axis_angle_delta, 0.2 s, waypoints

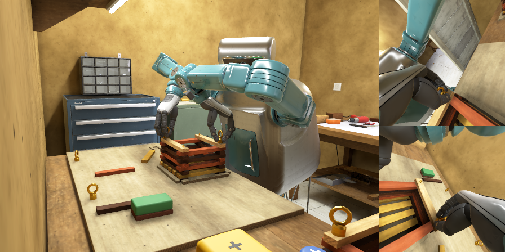R 504 15 141, 0 0 -100, 86 51 0, 10, tips 15 35 123, 21 58 124, 4 62 125. L 375 150 141, 0 0 -100, 91 -41 0, 8, tips 17 -36 123, 21 -58 124, 4 -61 125. Base. Camera 877 891 338, -46 -87 -18, -89 46 1

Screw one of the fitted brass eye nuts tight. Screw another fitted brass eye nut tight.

right position: 0.0 0.1 0.2; rotation: 0.00 0.00 -1.00 2.0; gripper: 1.0; thumb: 0.0 -0.1 0.0; index: 0.1 0.1 0.0; middle: 0.0 0.1 0.0
left position: -0.1 -0.1 0.1; rotation: 0.23 -0.07 -0.97 2.1; gripper: 0.9; thumb: 0.0 0.1 0.0; index: 0.0 -0.1 0.0; middle: 0.0 -0.1 0.0
base: 0.0 0.0 0.0
